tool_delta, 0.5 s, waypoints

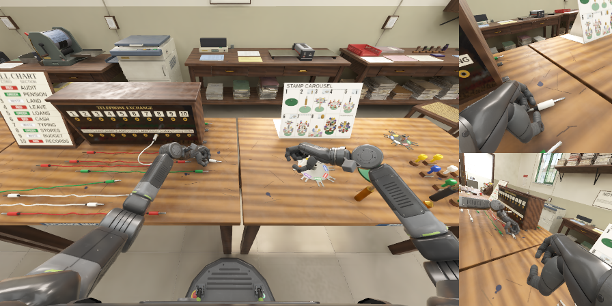R 230 460 367, -53 85 2, -54 -35 77, 7, tips 18 31 106, 18 63 108, 7 44 74, -10 40 66, -21 39 60. L -108 614 509, 50 86 -11, -21 0 -98, 6, tips 18 -32 106, 18 -62 107, 6 -44 74, -10 -40 66, -21 -39 60. Base. Head 0 46. Camera 611, 0 73 68, 100 0 0

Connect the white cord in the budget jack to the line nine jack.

R499501501500500500501t500500500i500500500m500500500r500500500l500500500 L499501503500500498494t499495500i501507501m499500500r500501500l500499501 B500499500
